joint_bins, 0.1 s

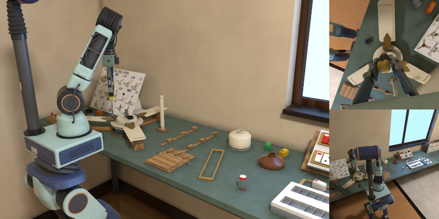R joints 30 31 78 104 -31 72 -76, 406 211 256, -3 0 -100, 74 67 -2, 31. Torso joints 321. Base. Camera -651 -1167 689, 69 65 -31, 67 -74 -3

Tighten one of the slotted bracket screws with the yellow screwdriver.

124 120 118 129 138 123 162 40 128 128 128 128
